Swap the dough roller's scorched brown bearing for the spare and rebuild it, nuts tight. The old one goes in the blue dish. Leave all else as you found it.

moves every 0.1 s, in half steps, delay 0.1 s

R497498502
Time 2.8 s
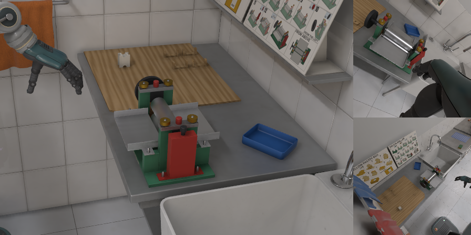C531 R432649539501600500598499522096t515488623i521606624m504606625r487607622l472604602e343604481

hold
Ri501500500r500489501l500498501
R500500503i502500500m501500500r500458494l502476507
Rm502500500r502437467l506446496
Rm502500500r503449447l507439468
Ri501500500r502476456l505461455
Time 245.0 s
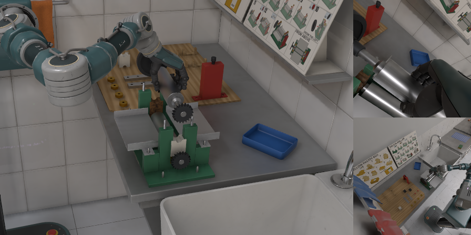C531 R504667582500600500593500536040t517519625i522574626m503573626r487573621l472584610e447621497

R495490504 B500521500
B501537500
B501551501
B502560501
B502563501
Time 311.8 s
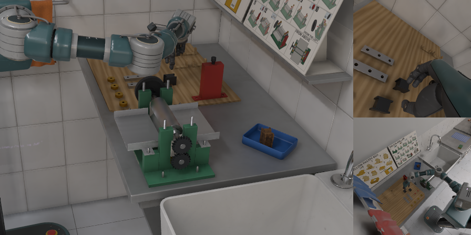C531 R509693679500600499482501598034t515522625i524572625m506571626r490541566l479539559e486640577

R499534551502478499500
R498516524
hold
hold
hold
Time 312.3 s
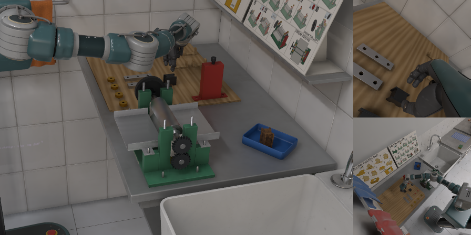C531 R509699688500600500469500595034t515522625i524572625m506572626r490541566l479539559e481645594

hold
hold
R497512500500498500500
R497526500e494510512
R496538501e493514513
R497540502
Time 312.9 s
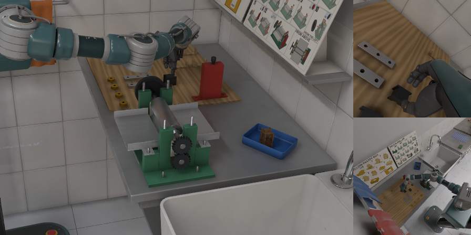C531 R509702688500600500469500595034t515522625i524572625m506572626r490541566l479539559e481647594

R496540501
R497532500
R497518500
hold
hold
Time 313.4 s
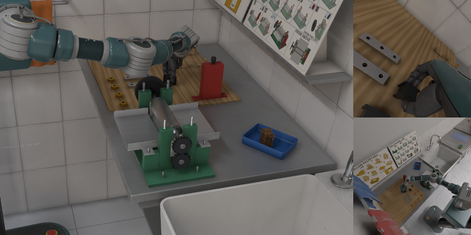C531 R509710688500600500469500595034t515522625i524572625m506572626r490541566l479539559e479651596

hold
R497500500
hold
hold
R496500498
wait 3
R498498501t500504500i500497500m500497500
Rt500506500i500495500m500494500
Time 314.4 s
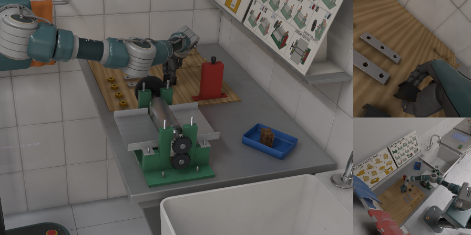C531 R509710688500600500469500595034t515522625i524572625m506572626r490541566l479539559e480651595

hold
Rt500505500i500495500m500494500
Rt500503499i500499500m500498499
Rt501509498i499497499m500496498r500500499l500500499
Rt501516496i499494498m499494497r500500497l500500497
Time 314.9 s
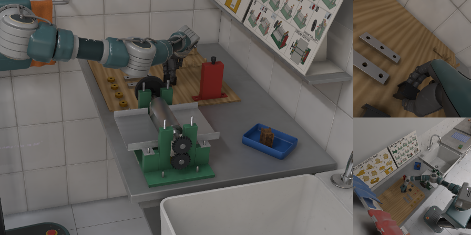C531 R509710688500600500469500595026t515525625i524567626m507567626r490541566l479539559e480651596

Rt501517495i499493498m499492497l501500497
R497496500t501517495i499492498m499491497r500500497
R497486500m500491497r500500497l501501498
R497474500l500500498
R497468500r500500497l500500498
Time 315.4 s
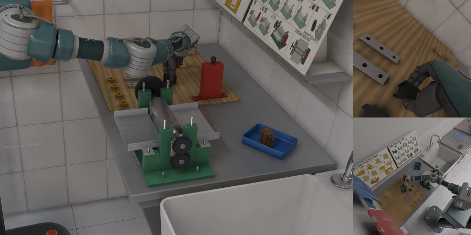C531 R509709688500600500469500595024t515527624i524567625m506567625r490541561l479540556e480650595

R496470501r500500497l500500498
R497480502
Rr500501497l500501498
hold
hold
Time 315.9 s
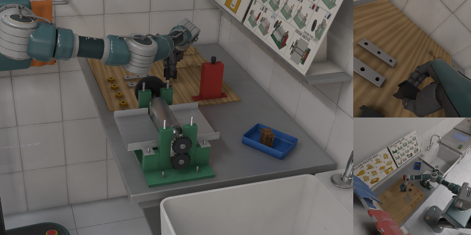C531 R509704688500600500469500595024t515527624i524567625m506567625r491541558l479540552e481648595

R496484485r499501499l500501499
R497468467
R501448439e524474433
R500438422498500501500e524466420
R500434409e520466408
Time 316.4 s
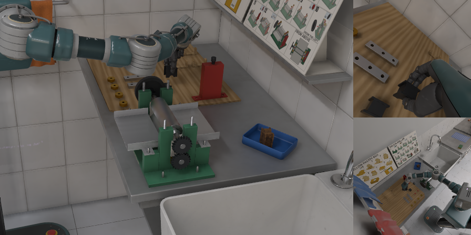C531 R509697680501600500469500595024t515527624i524567625m506567625r490542556l478542551e483645586

R500436406e513472409
R501438403e506474407
R501438403e501476413
R500438402498498501500e494474411
R500438402
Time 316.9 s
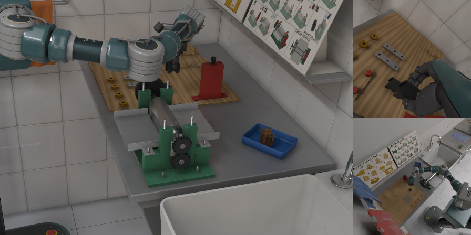C531 R510681655501600500469500595024t515527624i524567625m506567625r490542556l478542551e486637561

R502438402
R502442402
R503446399498500501500
R500452396e473482422
R501462393e470482425
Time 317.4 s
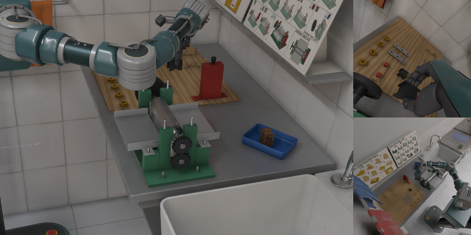C531 R511666629500600500468500595024t515527624i524567625m506567625r490542556l478542551e482632540

R501472390e464488424
R503486389498500501500
R501498388
R501504388t500516496r500501499
R501504388
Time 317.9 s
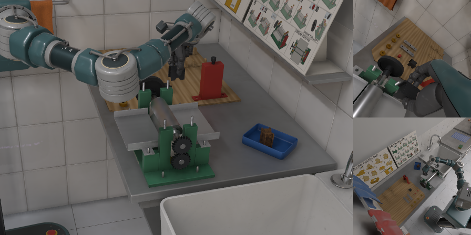C531 R512662600500600499468501595024t515528624i524567625m506567625r490542556l478542551e472630520

R501504388498500501500
R501504388e455492449
R501502388498500501500
R501504388
R502514395
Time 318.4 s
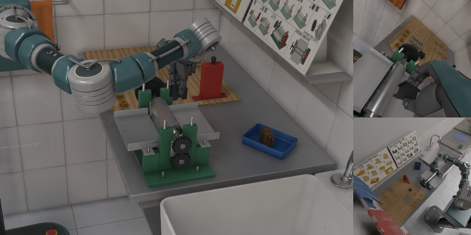C531 R513663570499600499468501595024t514527624i524567625m506567625r490543556l478542551e459630506

R502524405498500501500
R500536434
R499540466
R497526490
R497508500
